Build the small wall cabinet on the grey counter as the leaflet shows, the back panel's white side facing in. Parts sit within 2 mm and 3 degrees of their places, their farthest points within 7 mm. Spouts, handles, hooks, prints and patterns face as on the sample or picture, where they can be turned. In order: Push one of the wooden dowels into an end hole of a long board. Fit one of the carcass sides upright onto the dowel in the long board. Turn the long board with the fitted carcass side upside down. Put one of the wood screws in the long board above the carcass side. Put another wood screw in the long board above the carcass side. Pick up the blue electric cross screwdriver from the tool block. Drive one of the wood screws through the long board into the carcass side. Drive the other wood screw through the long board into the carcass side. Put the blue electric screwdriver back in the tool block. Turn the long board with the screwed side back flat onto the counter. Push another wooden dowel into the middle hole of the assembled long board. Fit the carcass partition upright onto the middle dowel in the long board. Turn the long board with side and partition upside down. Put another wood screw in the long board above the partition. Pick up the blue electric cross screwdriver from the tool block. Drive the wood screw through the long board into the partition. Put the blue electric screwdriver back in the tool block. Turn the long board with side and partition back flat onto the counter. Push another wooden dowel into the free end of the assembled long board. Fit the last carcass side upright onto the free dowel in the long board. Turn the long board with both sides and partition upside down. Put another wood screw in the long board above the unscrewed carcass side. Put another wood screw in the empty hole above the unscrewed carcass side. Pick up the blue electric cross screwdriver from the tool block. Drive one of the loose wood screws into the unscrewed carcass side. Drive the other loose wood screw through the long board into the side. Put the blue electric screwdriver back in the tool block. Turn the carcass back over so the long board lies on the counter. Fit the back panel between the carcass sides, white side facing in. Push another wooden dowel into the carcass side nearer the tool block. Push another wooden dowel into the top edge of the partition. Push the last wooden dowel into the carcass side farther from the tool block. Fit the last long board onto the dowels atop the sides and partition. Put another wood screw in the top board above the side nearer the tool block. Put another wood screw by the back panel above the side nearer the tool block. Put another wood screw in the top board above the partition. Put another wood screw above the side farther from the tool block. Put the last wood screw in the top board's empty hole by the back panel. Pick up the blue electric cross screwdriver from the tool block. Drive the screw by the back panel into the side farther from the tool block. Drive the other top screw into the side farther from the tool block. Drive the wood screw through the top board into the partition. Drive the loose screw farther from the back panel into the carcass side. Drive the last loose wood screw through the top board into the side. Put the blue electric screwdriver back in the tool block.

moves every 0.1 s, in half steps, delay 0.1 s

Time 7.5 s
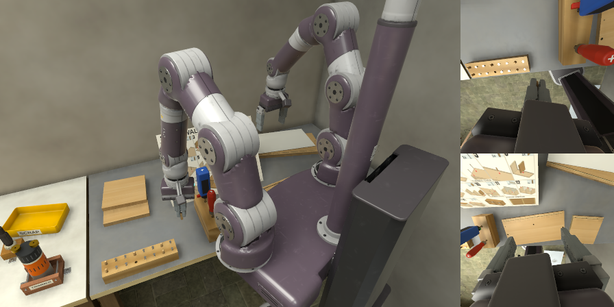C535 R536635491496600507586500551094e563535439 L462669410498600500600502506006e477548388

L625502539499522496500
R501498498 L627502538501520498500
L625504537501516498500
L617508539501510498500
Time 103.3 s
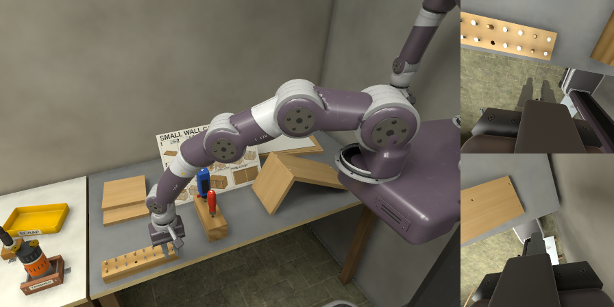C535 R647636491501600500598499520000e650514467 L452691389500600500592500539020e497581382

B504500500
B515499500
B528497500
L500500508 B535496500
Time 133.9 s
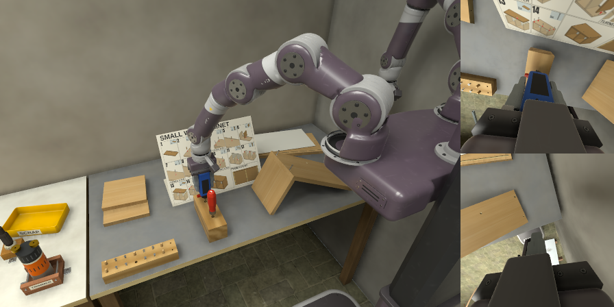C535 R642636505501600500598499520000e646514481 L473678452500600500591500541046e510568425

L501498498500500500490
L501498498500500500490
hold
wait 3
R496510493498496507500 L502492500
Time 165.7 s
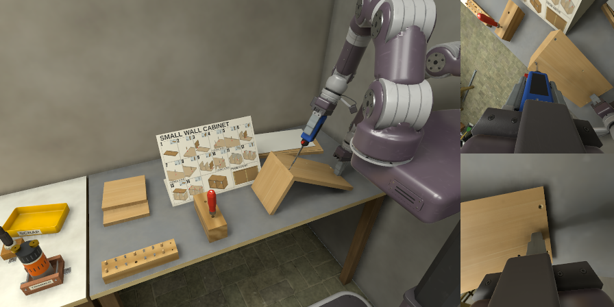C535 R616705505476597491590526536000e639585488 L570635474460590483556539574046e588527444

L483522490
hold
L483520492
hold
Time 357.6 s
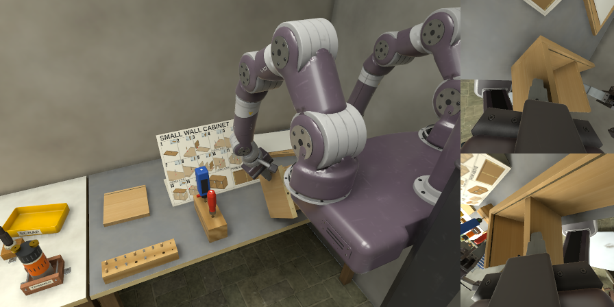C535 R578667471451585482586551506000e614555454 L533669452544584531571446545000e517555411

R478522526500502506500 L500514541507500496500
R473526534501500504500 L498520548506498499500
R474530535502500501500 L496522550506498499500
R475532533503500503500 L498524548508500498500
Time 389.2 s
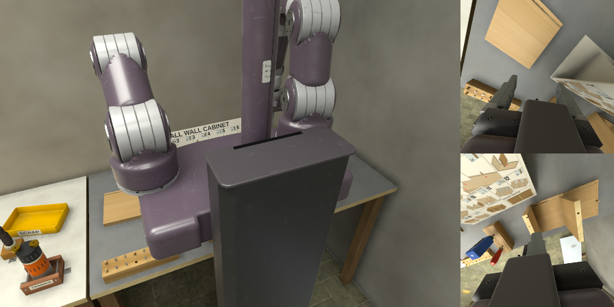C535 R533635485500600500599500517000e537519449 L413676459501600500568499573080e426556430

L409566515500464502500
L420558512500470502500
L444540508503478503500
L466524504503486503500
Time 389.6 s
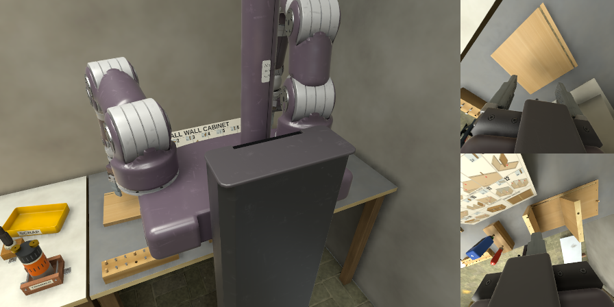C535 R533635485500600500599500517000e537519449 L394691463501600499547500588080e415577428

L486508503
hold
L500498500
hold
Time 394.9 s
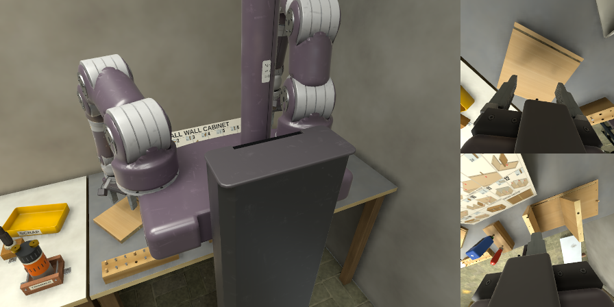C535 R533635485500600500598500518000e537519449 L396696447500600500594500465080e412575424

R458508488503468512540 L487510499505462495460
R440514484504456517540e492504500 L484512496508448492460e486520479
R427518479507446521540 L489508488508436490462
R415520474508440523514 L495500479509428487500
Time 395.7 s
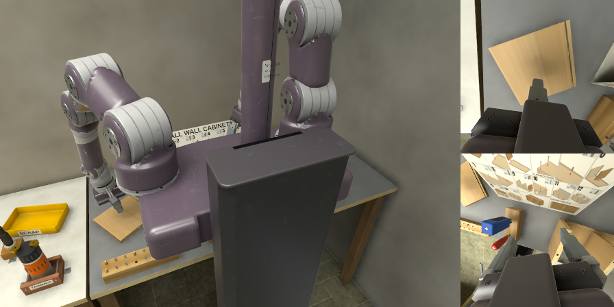C535 R502643477476597502567515573090e528526445 L393697441510598514586484549000e406577414

R440514482 L513486453501436481500
R460508489 L519482446502446483500
R482502494 L530478439501462487500
R497498497 L536476439500478494500
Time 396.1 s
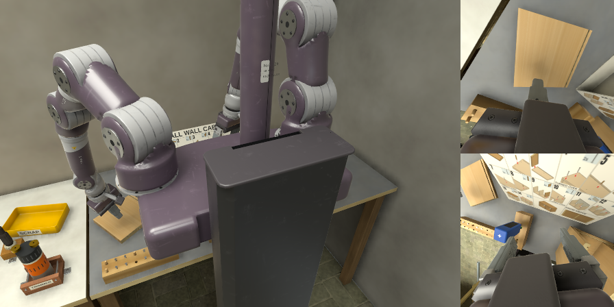C535 R489646474475597502563515576090e521530444 L396694430515596522553474581000e405573405

L535480452501490498500
R504500499500500502500 L529486468500498498500
R502500500 L516492483
hold
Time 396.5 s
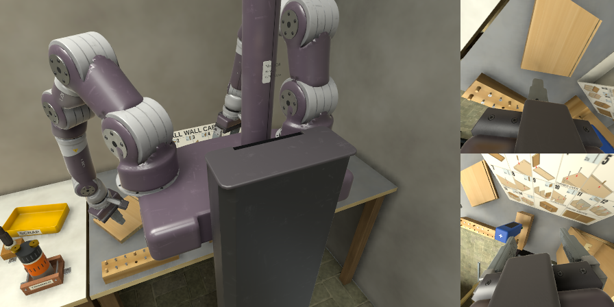C535 R490646474474597502563516576090e520530444 L402691421515596523547472584000e408568397

hold
hold
hold
hold
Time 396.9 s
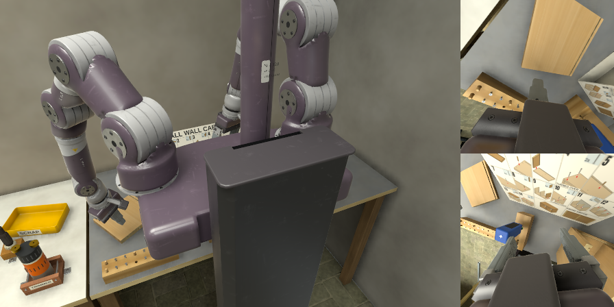C535 R489646474474597502563516576090e520530444 L402691421516596523547473584000e408568397

B499505500
B497516500
L500500498 B495528500
B495532500
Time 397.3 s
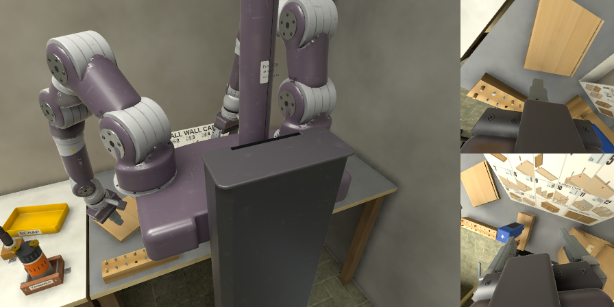C535 R487646473473596501563516576090e518530442 L400690419515596522547473584000e405568396

B496525500
hold
hold
hold
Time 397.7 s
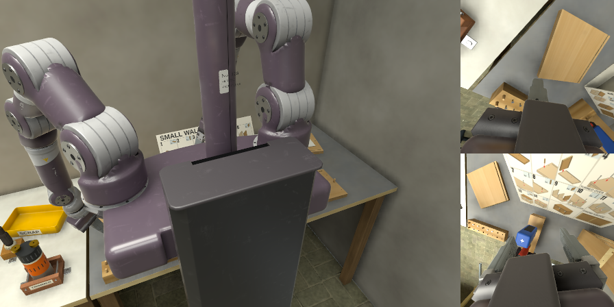C535 R476645466475597502563515576090e509530437 L389691413516596523547472584000e397568390

hold
hold
hold
hold
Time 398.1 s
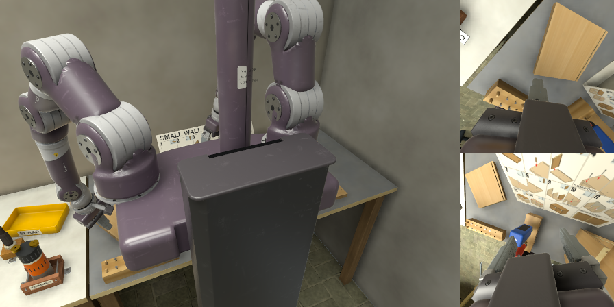C535 R479646468474596502563516576090e510530437 L392690415515596522547473584000e397568391

hold
hold
hold
R487496499 L504498499
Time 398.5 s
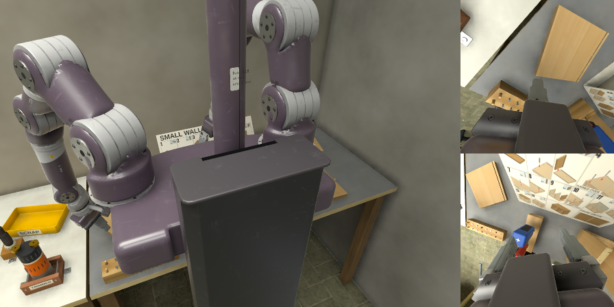C535 R478646467474597502563516576090e510530437 L391691414516596523547473584000e397568391

R462490495 L501498496
R432492492 L499498494500498500500
R408496488
R393510484
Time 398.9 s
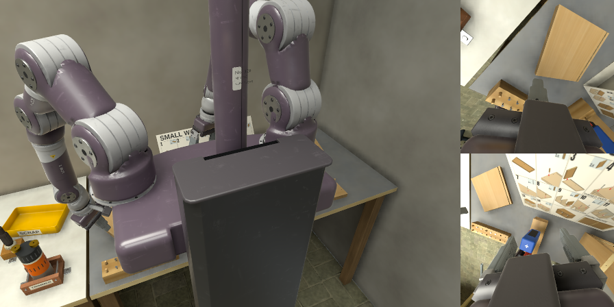C535 R468645467474597502563515576090e505530437 L392691414515596523546473584000e397568390

R385522479
R382536474
R385544471
R395558469
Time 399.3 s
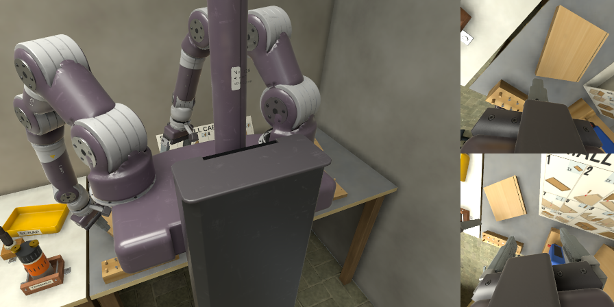C535 R442651462475597501563515576090e488536437 L391691414515596523546473584000e397568390

R408570470500498502500
R426586469 L504498499
R444600467
R459600469
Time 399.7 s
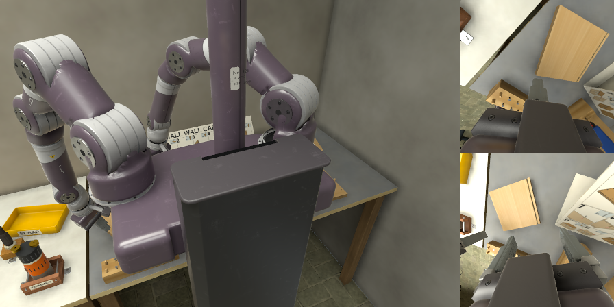C535 R423668456476597501562515577090e472553434 L391691414515596523546473584000e397568390

R468592473
R478570479
R486546487
R494520493
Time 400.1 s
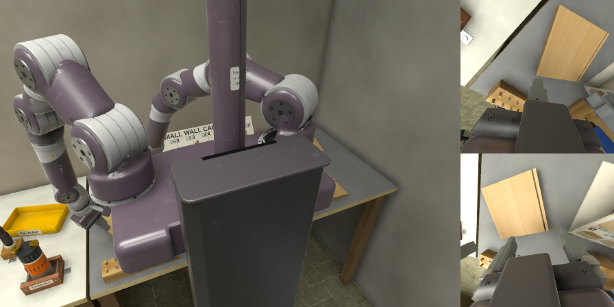C535 R416686451475597501562515577090e467573431 L391691414515596523546473584000e397568390

hold
hold
hold
hold
hold
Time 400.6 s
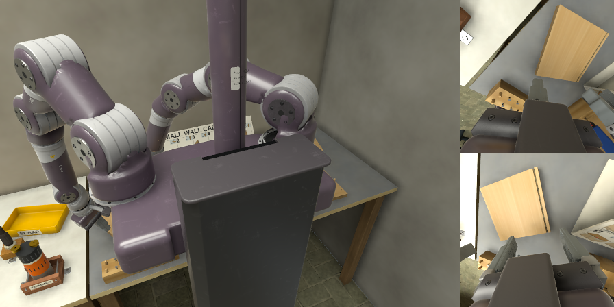C535 R416688450474597501562516577090e467576430 L391691414515596523546473584000e397568390

hold
L504498499
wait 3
R500510498 L502510500
R497526497 L502528500
R495542495 L502546500
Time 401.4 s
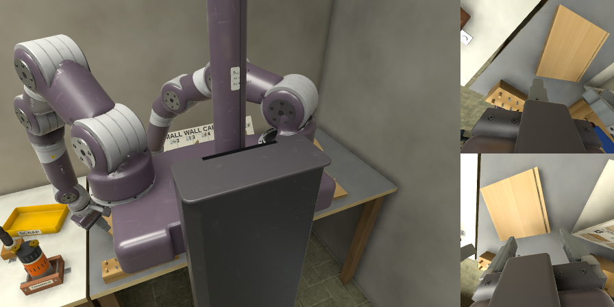C535 R415689450474597501562516577090e466577430 L392692414515596523546473584000e397569390

R493552496 L502558501
R491556496 L502562501502500501500
R492552494 L502558501
R494542491 L505546505500500502500
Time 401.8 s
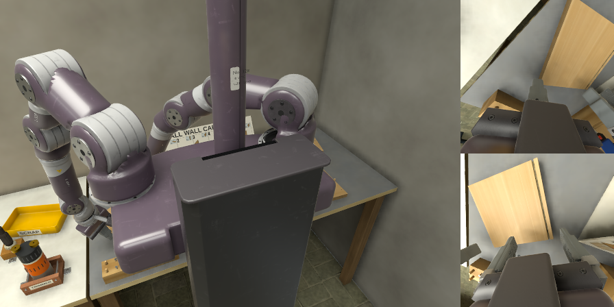C535 R413700450475597501562516577090e467590429 L392704414516596523546472584000e397581391

R495532489 L508532508
R493518487 L511518512
R494510485 L511508512
R495502489 L509502510
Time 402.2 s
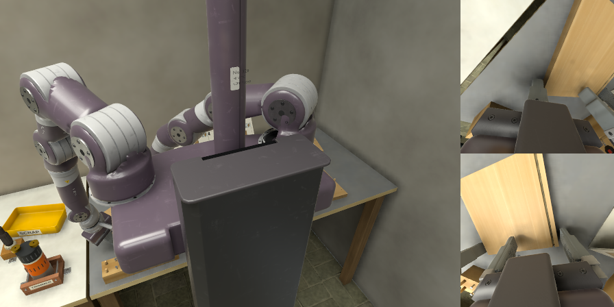C535 R411707448475597501562516577090e469601426 L393712416515596523547473584000e399589392

R495500489500500502500 L509500510
R493500489
L508500508
hold
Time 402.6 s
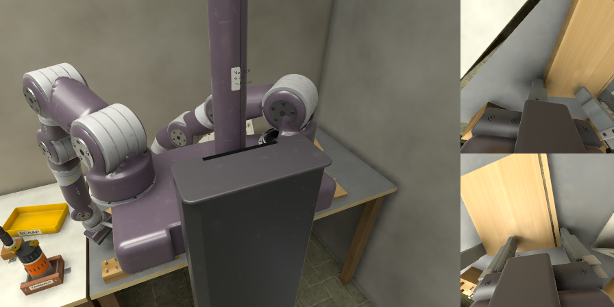C535 R411708447475597503562513577092e468601425 L393712417514597522547474584000e399589393

hold
R497488488 L512490505
R500474485493500506500 L515478502
R504454483489500507500 L518458499
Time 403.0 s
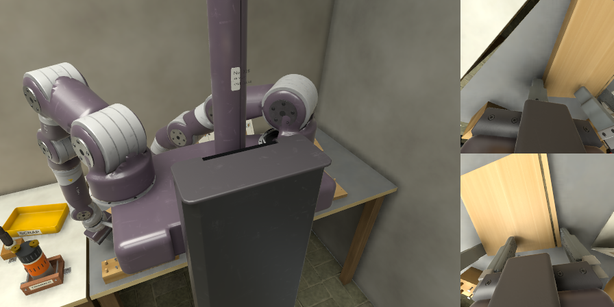C535 R411707447476597503562513577092e468600425 L394712417514597522547474584000e400589393

R508438482487500507500 L522444498503500495500
R508430483487500507500 L521436501
R502430485487500507500 L517436502
R497428488487498507500 L512434505
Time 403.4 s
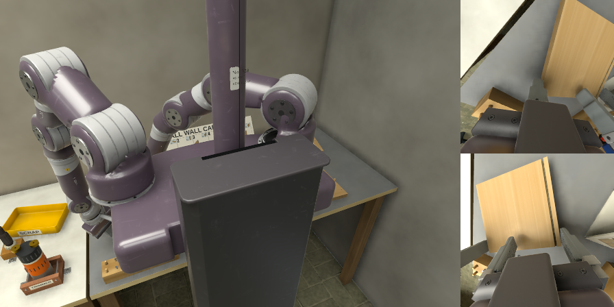C535 R414696445472596498561519577092e467585428 L396701415515597521548474584000e401578392

R492430494487498507500 L508436508
R487430497488500509500 L501436514503498497500
R480434501490500509500 L494438518
R471442507492500508500 L484444525506500499500
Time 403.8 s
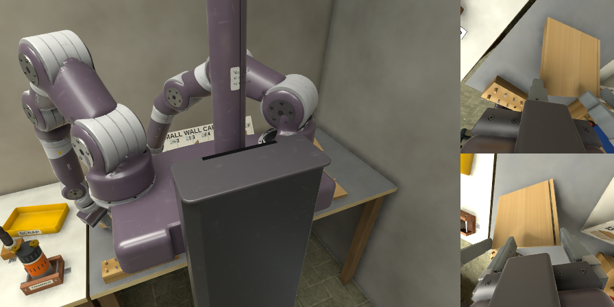C535 R413682446468595492559526577092e469573430 L395688415514597521547475584000e401565392

R460450514496500507500 L475450531506500500500
R455462518498500507500 L468460537507498502500
R450468521498500509500 L463468540507498502500
R452476520 L466476537506500500500
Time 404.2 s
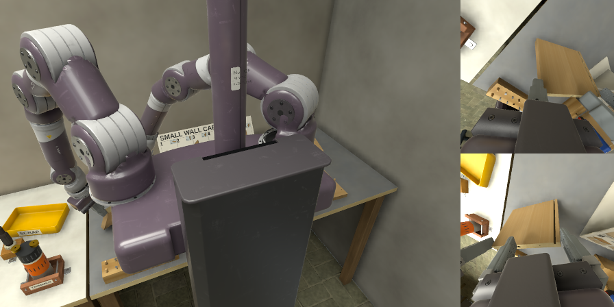C535 R407672451466594492558528577092e468568432 L388678420512597523548474584000e399556393

R457482517498500507500 L470480535506500500500
R462484512498502509500 L473484532506500500500
R464486511 L476486529507500502500
R467488508498500507500 L480488526
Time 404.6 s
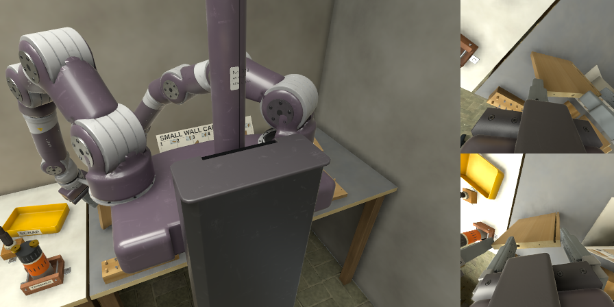C535 R398668457463593494557528578092e467571433 L380674427510597524549474583000e396554396

R472490505498500507500 L484490525506498500500
R476494502 L490496519
R483500496 L496500516
R490504492 L501504510
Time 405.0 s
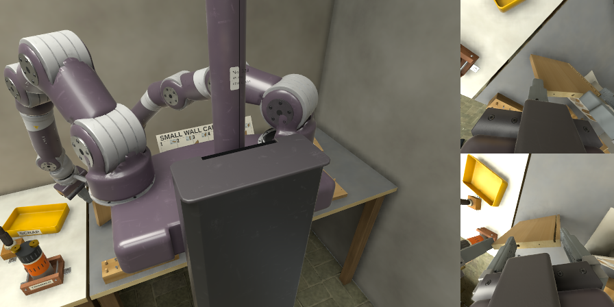C535 R393667461462592495556528578092e466576434 L375673430508596526549474583000e394554397

R495506489495500505500 L506506509
R497506488 L508504506
L510502506
R497506488
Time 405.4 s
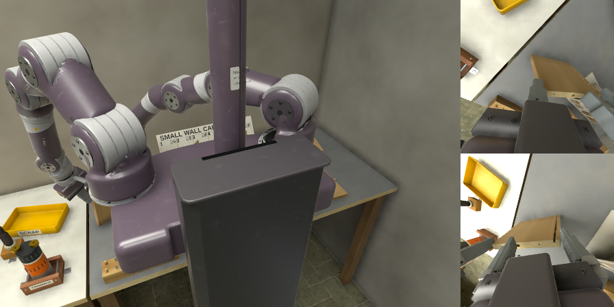C535 R392668461461592495556528578092e466578434 L374675431508596526549473583000e394556397

R495506489 L506502509503500497500
hold
hold
R495502489 L508500506
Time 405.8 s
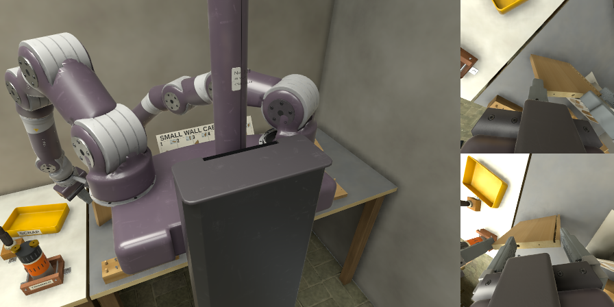C535 R392668461461592495556528578092e466579434 L374675431508596527549473583000e393556397

R497496488 L508494506
R495488489 L508486508
R495480489 L508478506
R499478486 L509478504
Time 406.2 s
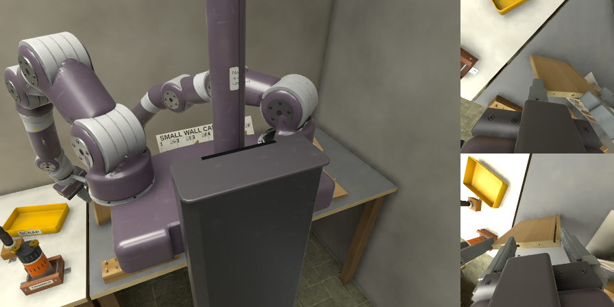C535 R392667462461592495556528578092e466578434 L374674431508596526549473583000e394555397

R499482486 L511484503
R497496486 L510496506
R495508489 L508508506
R495514489 L508514506
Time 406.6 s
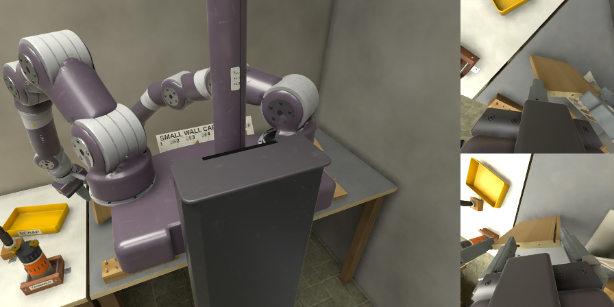C535 R392666461461592495556528578092e466576434 L374672431508596526549473583000e394553397

R495512489 L508514506
R497506486 L510508506
R499506486 L510504506
R499506486
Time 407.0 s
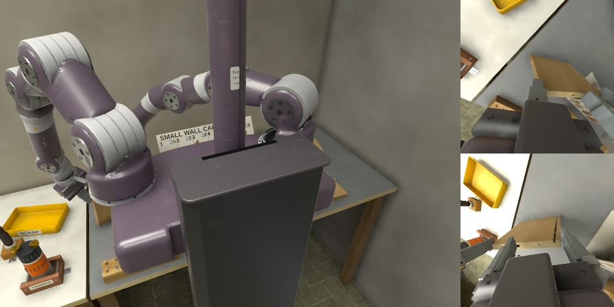C535 R392668461461592495556528578092e466578434 L374675431508596527549473583000e394556397

hold
hold
R493504489 L504502509
R490504492 L501502512
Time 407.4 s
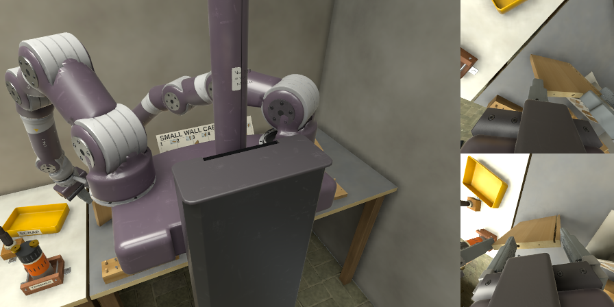C535 R392668461461592496556528578092e466579434 L374675431508596527549473583000e393556397

R484506496 L498502515
R481506497 L494504516
R479506499 L492504518
R479506499 L490506519
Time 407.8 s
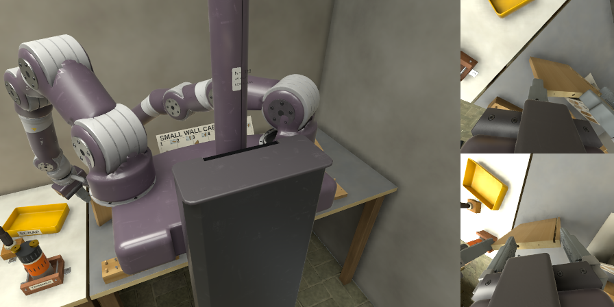C535 R390668463461592496556527578092e466583434 L372674432508596527549473583000e392557398

R484506496 L492506518
L494506518
hold
R497504486 L504506509
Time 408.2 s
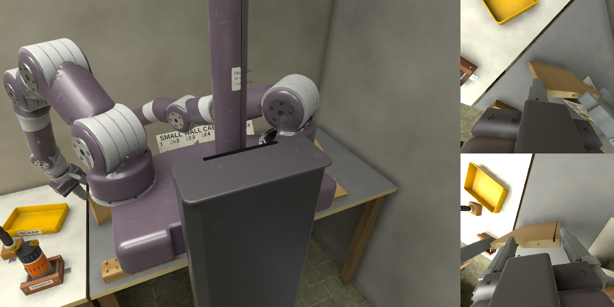C535 R388668465461592496556527578092e467593434 L369674435508596527549473583000e391558399

hold
hold
L505512513
L502516522504498499500
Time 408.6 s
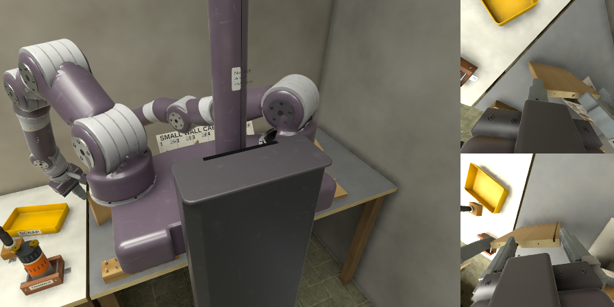C535 R388668465461592496556528578092e467593434 L368674435508596527549472583000e390558399

L507516519
R496504484493500504500
hold
hold
L515520511501500496500
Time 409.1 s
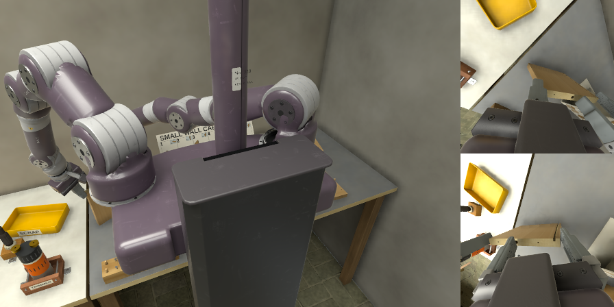C535 R388668465461592496556527578092e467593434 L367674437507596528549472583000e390559400

L514522513500502494500
hold
L517522510
hold
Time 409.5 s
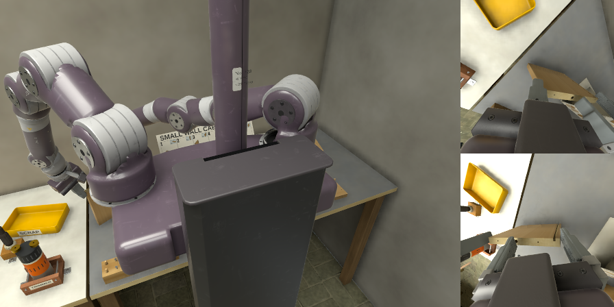C535 R388668465461592497556527578092e467593434 L366675438509596528549471582000e389560400

hold
R494502485e500496498 L516520506
R497502486e495480505 L515520502
R500500492 L512518499e495512503
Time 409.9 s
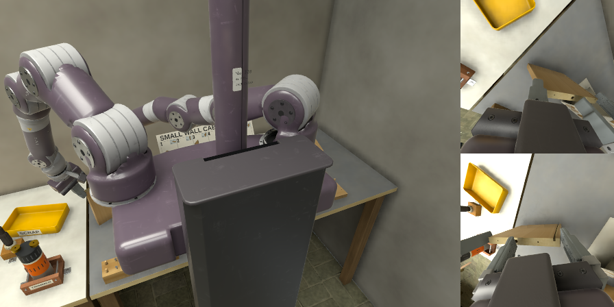C535 R388668465461592496556527578092e467593434 L366675438509596528549471582000e389560400

R505498497 L507514496
R512492507 L499506488
R520488515 L491494482
R523482517 L488484478
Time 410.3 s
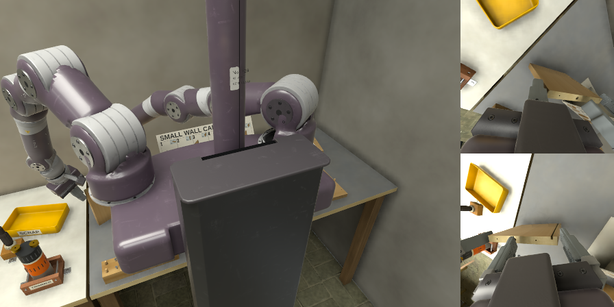C535 R389668467460591494556530577090e466586436 L365676436511595528549471582000e388561400

R521484511 L491484480
R514490505 L497490486
hold
hold
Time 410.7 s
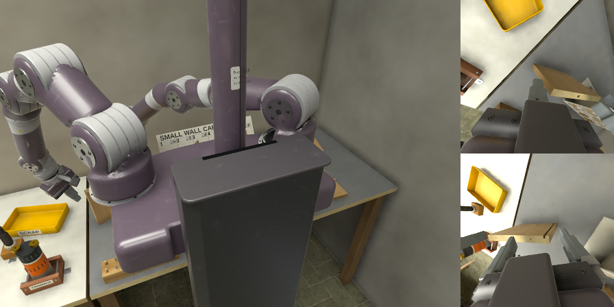C535 R392665469459591493556531577090e467580439 L363674433510595528548470582000e386559397

R504498499
hold
hold
hold
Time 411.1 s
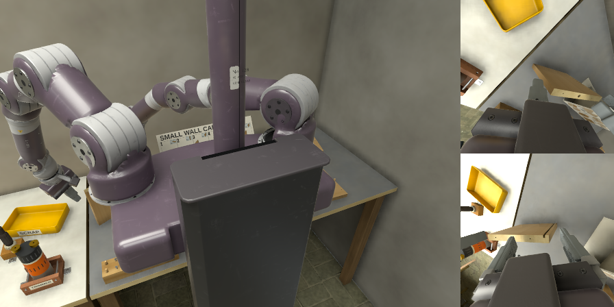C535 R392666469459591493556531577090e467580439 L363674433510595528548470582000e386559397

L504496499
R506490499 L501490498
R508480498 L501480498
R514466499500502500500 L503466495500504502500
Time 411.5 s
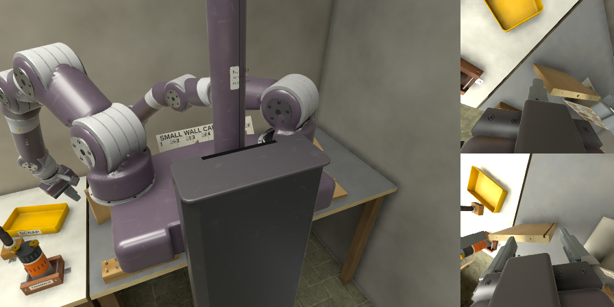C535 R392664469459591493556531577090e467579439 L363673433510595528548470582000e387558397

R522460498500502498500 L503460495500506502500
R518472498 L503472495500504502500
R508490498
hold
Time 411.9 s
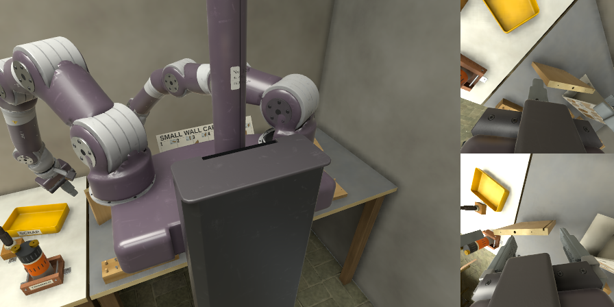C535 R395658469460591494557530577090e467569440 L363667432510595528551471581000e388552396

hold
hold
hold
R505496497
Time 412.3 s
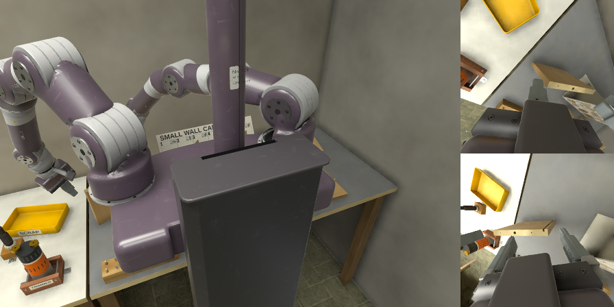C535 R395659469460591493557530577090e467569440 L363667432510595528551471581000e387552396

R505496497
R503496497
R503498497
hold
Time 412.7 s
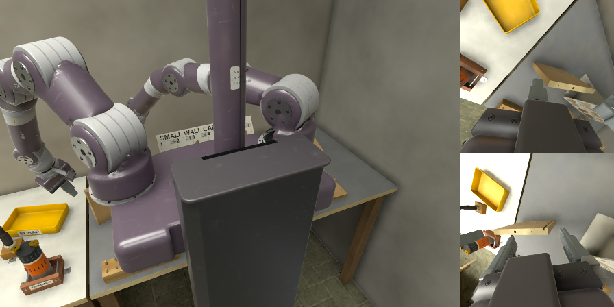C535 R395658469460591493557530577090e467568440 L363667432510595528551471581000e387552396

hold
R534480496497508495500 L507486502498520507540
R570462493495516489500 L509478504497540513540
R599456493494524485500 L513482509496556517540
